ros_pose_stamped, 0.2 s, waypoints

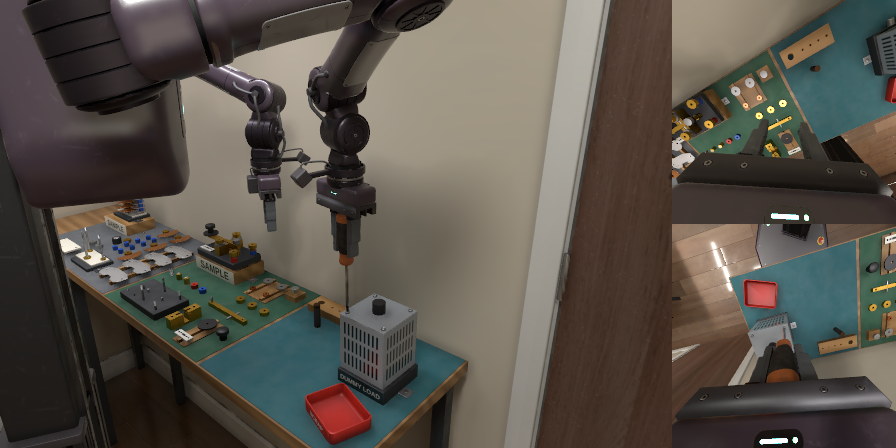R 394 42 294, 0 0 -100, -33 95 0, 29. L 316 341 247, 0 0 -100, -9 -100 0, 44. Base. Camera 116 -721 647, 30 88 -36, 94 -33 -1
right_pose: {position: {x: 0.3944, y: 0.0422, z: 0.2937}, orientation: {x: -0.166, y: 0.986, z: -0.001, w: 0.001}}
right_gripper: {position: 0.0288}
left_pose: {position: {x: 0.3162, y: 0.3413, z: 0.2471}, orientation: {x: -0.999, y: 0.044, z: -0.002, w: 0.001}}
left_gripper: {position: 0.0438}
base: {forward: 0.0000, left: 0.0000, turn_left: 0.000}

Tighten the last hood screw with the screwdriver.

right_pose: {position: {x: 0.3948, y: 0.0438, z: 0.2910}, orientation: {x: 0.065, y: 0.998, z: 0.003, w: 0.000}}
right_gripper: {position: 0.0003}
left_pose: {position: {x: 0.3158, y: 0.3420, z: 0.2465}, orientation: {x: -0.999, y: 0.044, z: -0.001, w: 0.001}}
base: {forward: -0.0004, left: 0.0002, turn_left: 0.000}
